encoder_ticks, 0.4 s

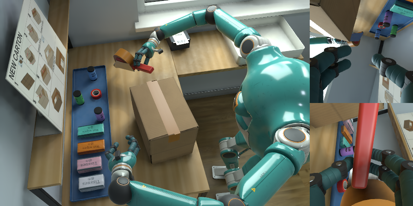R joints 53 83 -48 78 6 54 82, 587 -327 170, 48 87 -12, 24 0 97, 16, tips 0 -17 145, 12 18 146, -12 14 146. L joints 107 70 -75 63 -25 73 29, 631 177 310, 7 -87 -50, 95 20 -21, 30, tips 0 24 145, 12 -22 147, -12 -23 147. Torso joints 412. Base. Camera 517 609 1144, 0 -58 -81, -100 3 -2
2655,2997,1499,2932,2111,2663,2981,16,0,-17,145,12,18,146,-12,14,146,3263,2841,1198,2765,1759,2873,2382,30,0,24,145,12,-22,147,-12,-23,147,412,0,0,2048

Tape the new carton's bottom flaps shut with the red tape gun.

2719,2972,1425,2795,1939,2774,2957,1,0,9,131,12,-7,136,-12,-2,139,3263,2841,1198,2764,1759,2873,2381,30,0,24,145,12,-23,147,-12,-23,146,412,0,0,2048
